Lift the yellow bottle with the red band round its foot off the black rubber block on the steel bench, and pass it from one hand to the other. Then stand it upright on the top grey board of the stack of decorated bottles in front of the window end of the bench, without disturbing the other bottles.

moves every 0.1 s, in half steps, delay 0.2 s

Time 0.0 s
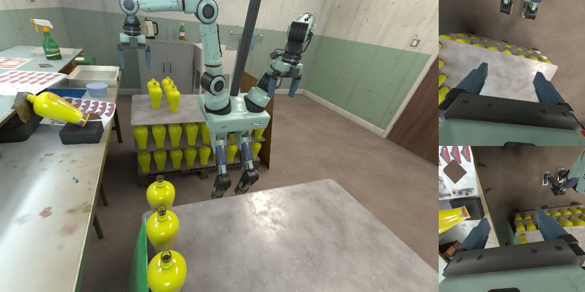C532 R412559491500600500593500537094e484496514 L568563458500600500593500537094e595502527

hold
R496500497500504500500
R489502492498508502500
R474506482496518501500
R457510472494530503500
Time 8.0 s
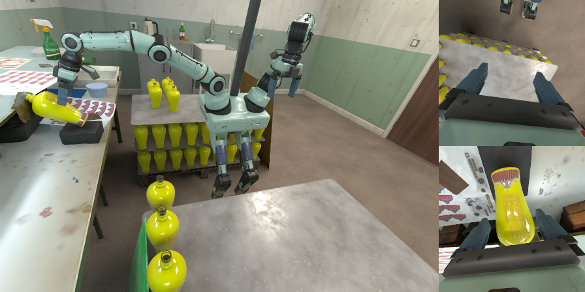C532 R349589455467594487535500406094e439536487 L568563458500600500593500537094e595502527

R498536500500500502500
R496560497
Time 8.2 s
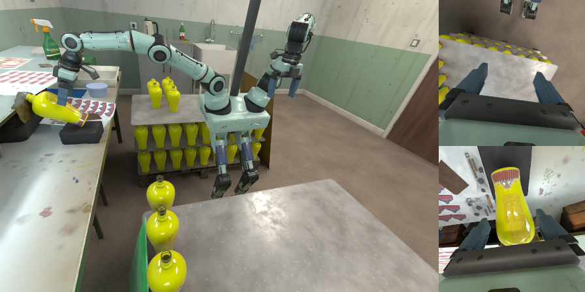C532 R349589455467594487535500406094e439536487 L568563458500600500593500537094e595502527

R492578497
R490580497500500502500
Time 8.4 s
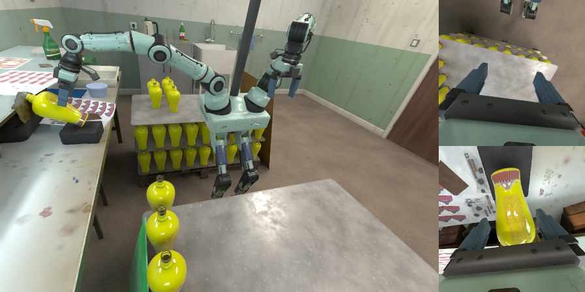C532 R349592455467593487535500406094e439536487 L568563458500600500593500537094e595502527

R486572496
R485552494
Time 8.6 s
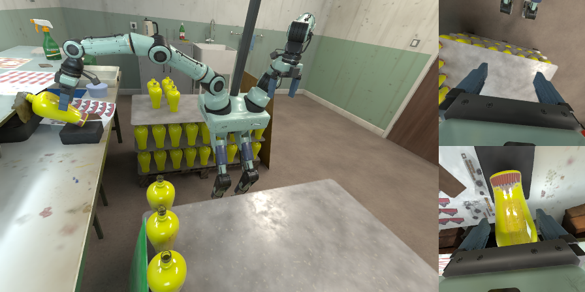C532 R348597455466593487535500406094e439538486 L568563458500600500593500537094e595502527

R485532494
hold
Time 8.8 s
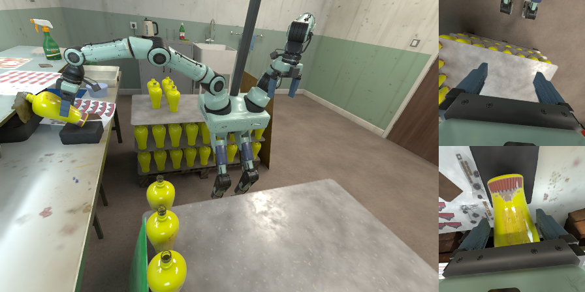C532 R348603454466593487535500406094e438540485 L568563458500600500593500537094e595502527

hold
hold
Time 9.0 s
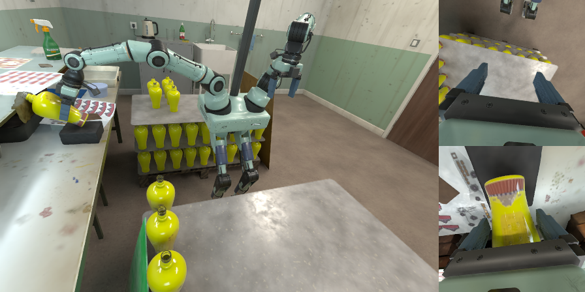C532 R346606454466593487535500406094e437542485 L568563458500600500593500537094e595502527

R498500500500500500460
R498500500500500500460
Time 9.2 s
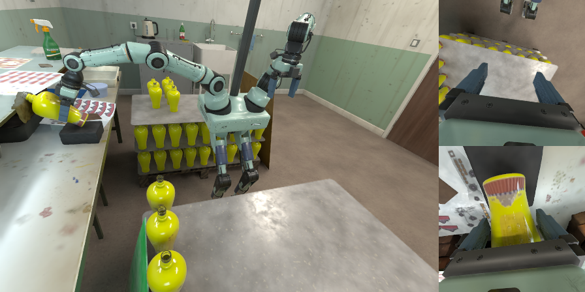C532 R346606454466593487535500406094e436542485 L568563458500600500593500537094e595502527

R498500500500500500460
R498500500500500500490
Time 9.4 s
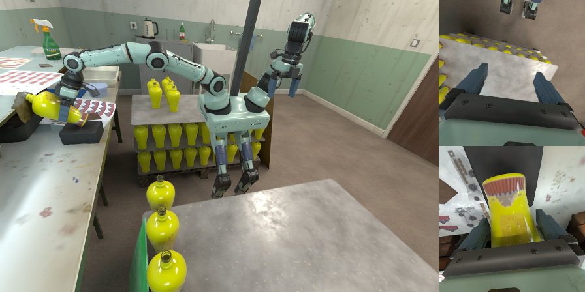C532 R346606454466593487535500406085e436542485 L568563458500600500593500537094e595502527

R498498500500500500490
R500492500500500500490
R500482500
R504464503
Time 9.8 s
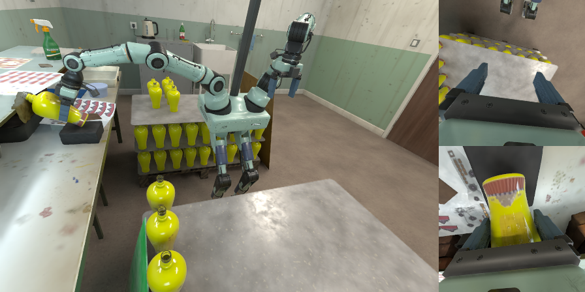C532 R346606454466593487535500406085e436543485 L568563458500600500593500537094e595502527

R506442503
R510422503
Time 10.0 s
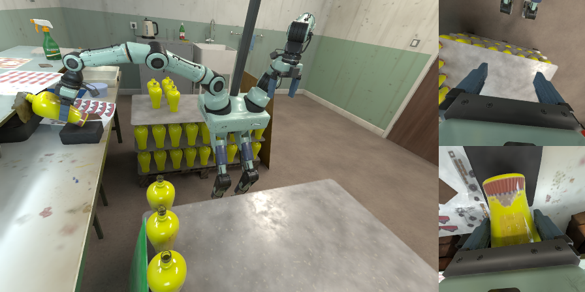C532 R346605454466593487535500406085e436542486 L568563458500600500593500537094e595502527

R512414504
R510420503
